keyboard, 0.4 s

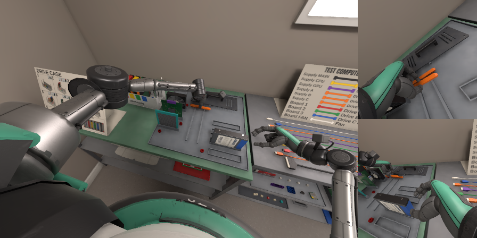R 335 457 267, -72 67 21, 28 -1 96, 36, tips 15 21 125, 24 72 126, 7 72 126, -10 40 66, -21 39 60. L 126 500 518, 0 100 0, -28 0 -96, 0, tips 15 -35 124, 16 -58 125, 6 -44 71, -10 -40 62, -21 -39 56. Base. Head 17 49. Camera 563, -1 77 64, 100 1 0

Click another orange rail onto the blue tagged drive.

L> r81 s10 x1 middle 0 0 -3 ring 0 0 -3 little -1 0 -2
